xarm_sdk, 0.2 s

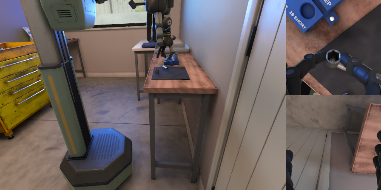R 435 -314 1063, 0 0 -100, 0 100 0, 126, tips 0 -75 145, 23 74 147, 0 74 147, -23 74 147. L 584 192 877, 9 7 -99, 60 -80 -1, 18, tips 0 19 144, 23 -79 145, 0 -17 146, -23 -83 143. Base. Camera 354 -914 1128, 3 90 -44, 100 -5 -5
right.set_servo_cartesian([435.3, -313.5, 1062.7, 179.9, -0.2, 180.0])
right.set_gripper_position(850)
right.move_thumb(0.0, -75.3, 145.1)
right.move_index(23.0, 73.6, 146.7)
right.move_middle(0.0, 73.6, 146.7)
right.move_ring(-23.0, 73.6, 146.7)
left.set_servo_cartesian([584.0, 191.9, 876.9, -179.7, -6.7, 36.8])
left.set_gripper_position(118)
left.move_thumb(0.0, 18.7, 144.3)
left.move_index(23.0, -79.0, 144.8)
left.move_middle(0.0, -16.6, 146.0)
left.move_ring(-23.0, -83.0, 143.3)
base.move(0.0, 0.0, 0.0)

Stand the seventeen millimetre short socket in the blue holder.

right.set_servo_cartesian([435.4, -313.6, 1062.6, 180.0, -0.1, 180.0])
left.set_servo_cartesian([591.6, 232.2, 881.9, -179.8, -22.6, 34.8])
left.set_gripper_position(14)
left.move_thumb(0.0, -0.3, 136.3)
left.move_index(23.0, -78.0, 144.8)
left.move_middle(0.0, 11.4, 132.0)
left.move_ring(-23.0, -82.0, 143.3)
base.move(-0.1, 0.0, 0.0)
